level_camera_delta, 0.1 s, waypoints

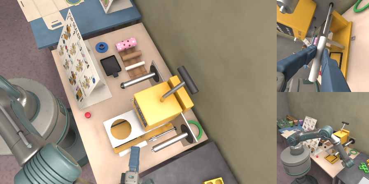R 47 833 60, 11 30 95, 13 94 -31, 19. Base. Camera 1763, 6 93 37, 100 -7 0

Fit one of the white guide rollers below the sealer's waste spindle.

R507498504499500500495 B500499500
